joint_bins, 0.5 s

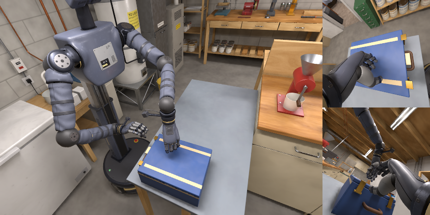R joints 26 33 -108 93 -87 -100 123, 392 -108 150, 95 9 -31, 31 3 95, 46, tips 15 16 124, 21 77 125, 4 78 125, -13 78 122, -28 80 109. L joints 66 -4 -84 57 63 -64 10, 550 -118 170, -18 24 -95, -58 75 30, 42, tips 15 -24 124, 22 -90 126, 4 -71 125, -13 -72 122, -28 -74 109. Torso joints 863. Base. Camera 856 -551 854, -46 62 -64, 84 53 -9

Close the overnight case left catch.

131 151 125 165 134 135 116 169 128 120 128 127 136 128 128 136 128 128 136 128 128 136 127 134 163 128 187 122 129 154 137 128 134 128 128 146 128 128 122 128 128 125 128 128 126 128 128 128 128 128
